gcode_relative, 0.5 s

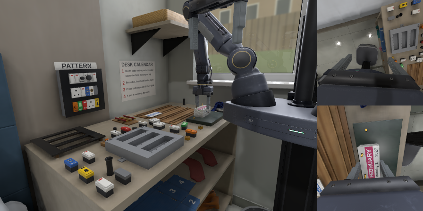R 1 -473 855, 0 0 -100, -32 95 0, 57. L 445 -34 1147, 0 0 -100, 0 -100 0, 110. Base. Camera 777 249 1093, -53 -82 -21, -84 54 -3

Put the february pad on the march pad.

T1 G91 G1 X0.4 Y0.8 Z-1.1 A-0.1 B-0.2 C0.0 S70.5
